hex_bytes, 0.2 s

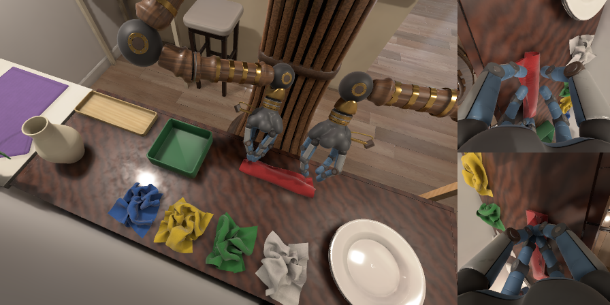R 103 698 355, -26 74 -62, 89 43 15, 3, tips 0 -10 182, 11 -2 177, 1 13 179, -7 2 182. L 296 662 282, -21 82 -53, 43 -41 -80, 43, tips 0 32 179, 31 0 178, 0 -31 179, -31 0 179. Base. Camera 745, 2 88 47, 100 -2 0

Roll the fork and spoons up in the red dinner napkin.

800800800800800800FFF8008008008008008008008008008008008007BD83B7D291190C7EFBAE8008257FE82B8008008007D98007D9800800800800800
